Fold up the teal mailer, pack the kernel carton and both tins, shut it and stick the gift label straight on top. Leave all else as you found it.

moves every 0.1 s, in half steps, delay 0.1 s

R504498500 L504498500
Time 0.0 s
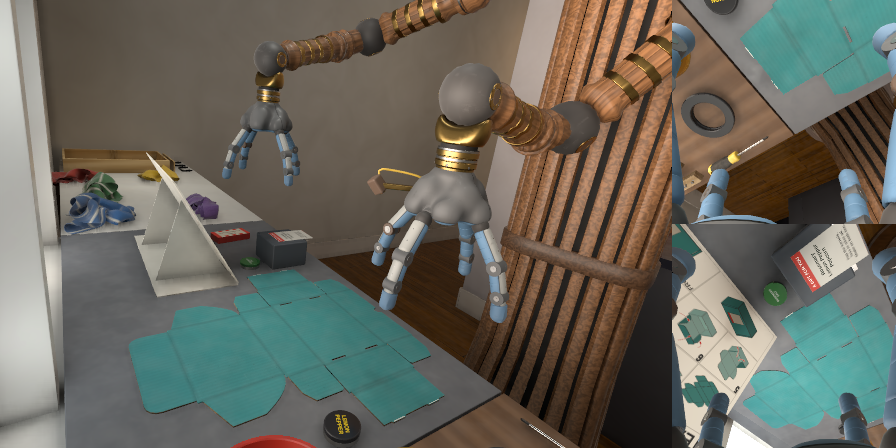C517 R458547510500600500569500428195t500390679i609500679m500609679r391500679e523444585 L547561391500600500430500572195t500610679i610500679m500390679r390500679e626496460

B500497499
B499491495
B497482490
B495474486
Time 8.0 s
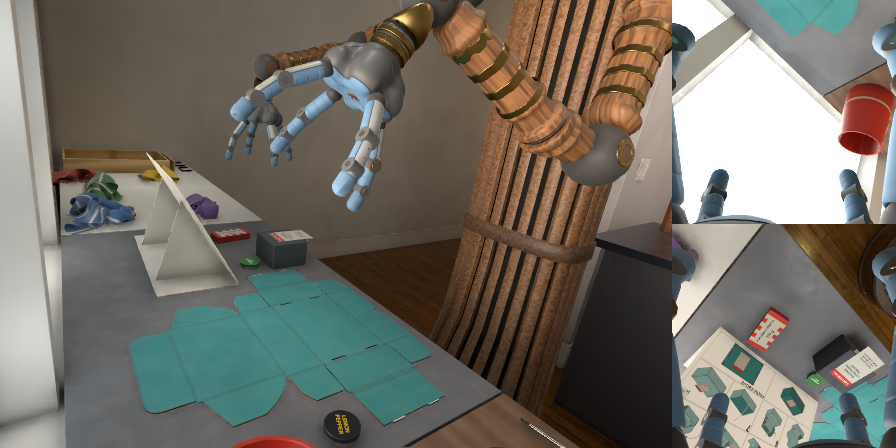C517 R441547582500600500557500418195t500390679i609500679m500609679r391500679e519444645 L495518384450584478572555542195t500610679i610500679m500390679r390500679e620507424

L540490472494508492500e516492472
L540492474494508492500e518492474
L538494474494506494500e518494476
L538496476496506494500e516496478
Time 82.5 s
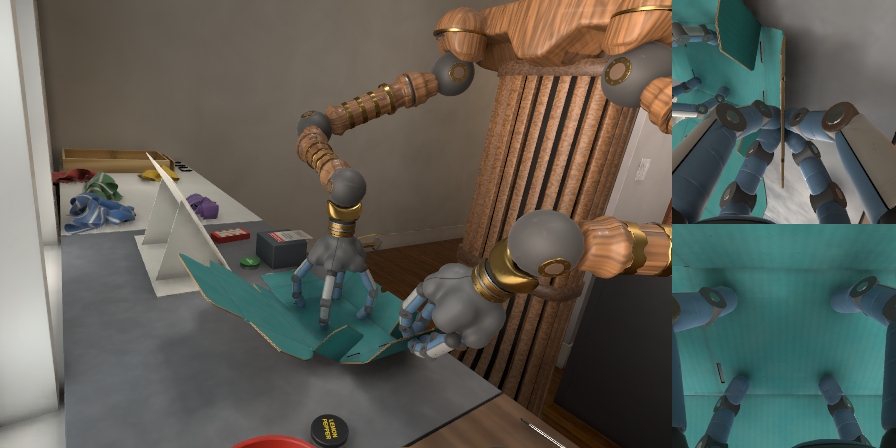C517 R512610449500600500482500402120t500430679i570500679m500570679r430500679e487518549 L546588396471585544592537490001t500510677i512499678m502489678r490500678e670516364

Ri498504501 L462460558458500472500
L462468558462502474500
L464476554466500478500
L470486546472500480500
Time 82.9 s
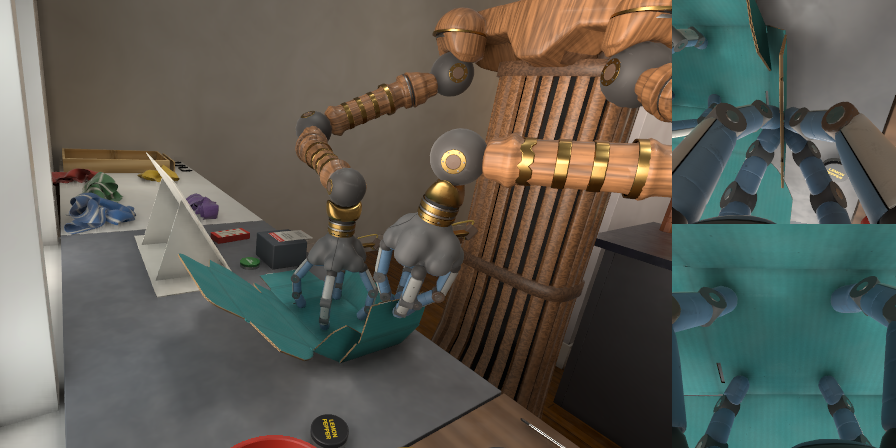C517 R512610449500600500482500402120t500430679i570500679m500570679r430500679e487518549 L539580407490598514598512482001t500510677i512499678m502489678r490500678e641497356

L478490536478500484500e394466519
L488494520488500490500
L500498504498500498500
L518504478518500512500t501477484i463503470m494538469e566494480
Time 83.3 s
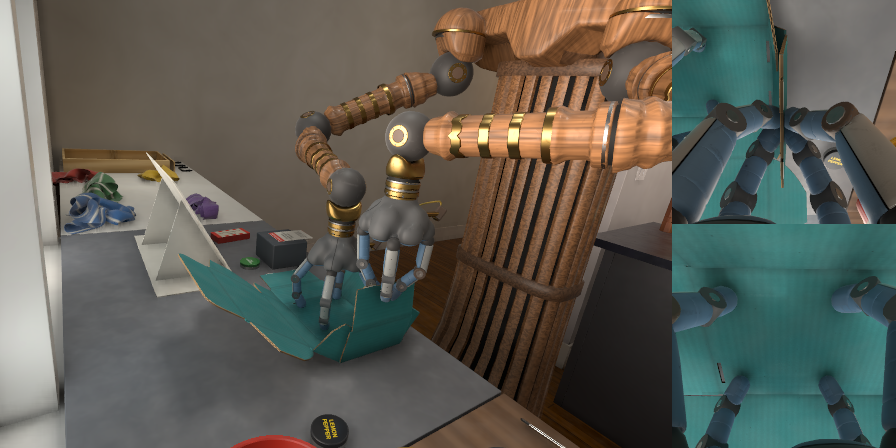C517 R511610449500600500482500402120t500430679i570500679m500570679r431500679e487518549 L534578413502600497598498481001t500510677i512499678m502490678r490500678e619490359

L534510454536502524500e626488467
Ri497503501r504500501 L544516442544500530500e654492471
L544524440546500532500e662520487
R502518504i497503501r504500500 L542532442548500532500e658568511
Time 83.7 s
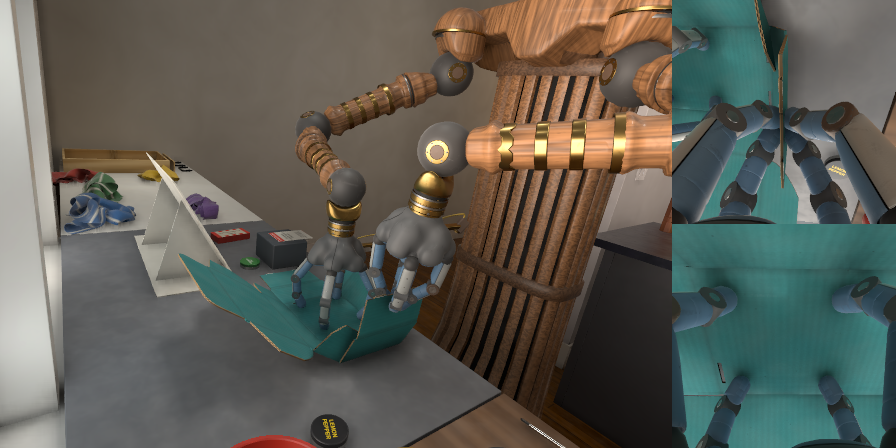C517 R511610450500600500482500402120t500430679i570500679m500570679r431500679e487518549 L539580406489598517597515482001t500510677i512499678m502490678r490500678e640488354

R496500512 L538536448546500532500t501477484m494538468r534499473e638598531
R486478524500502500500 L532538456542498530500
R464470552i497500501r500499500 L522528470530498522500
R447476582i500498500r497499500e484476580 L512514488516500512500
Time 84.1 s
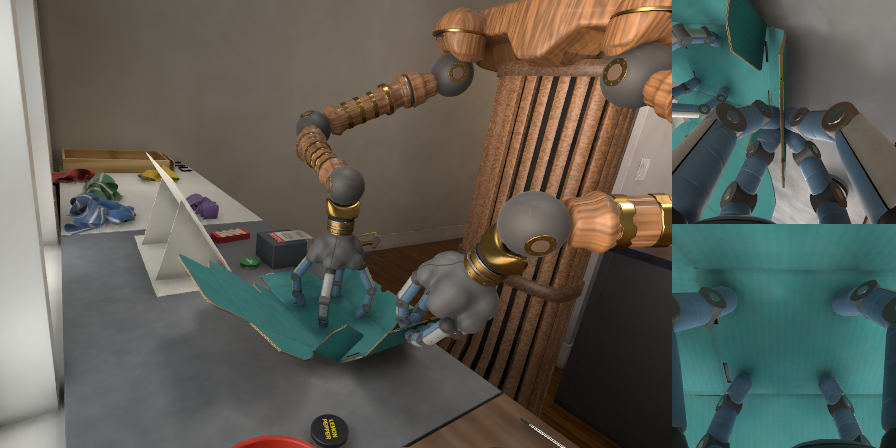C517 R511609451500600500482500402120t500430679i569503679m500569679r433501679e486518551 L546587397471584545592538489001t500510677i512499678m502490678r490500678e670505359

R437494598i502497499e489476592 L504506500t501477484i463503469m493539468r534499474
R437508598r497500500e497484590 Lt501478484
R452522574e502496564 Lt501478484
R472532542 Lt501478484
